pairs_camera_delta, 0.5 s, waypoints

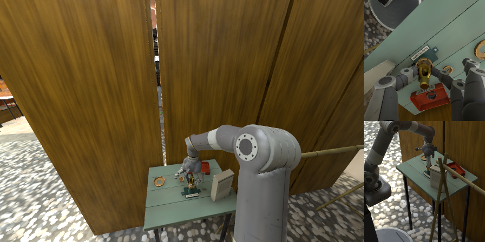R 62 373 765, 0 91 41, -86 -21 47, 29, tips 0 -27 175, 30 100 175, 0 25 178, -30 99 175. Base. Camera 777, 0 -91 -42

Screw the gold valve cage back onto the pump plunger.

position x=+0 y=+0 z=+0 rotation rx=-0.1 ry=+54.1 rz=+24.3 grip=-15 thumb thumb_x=+0 thumb_y=+19 thumb_z=-7 index index_x=+0 index_y=-2 index_z=+1 middle middle_x=+0 middle_y=-30 middle_z=-12 ring ring_x=+0 ring_y=-5 ring_z=+1 | base forward=+0 left=+0 turn_left=+0.0
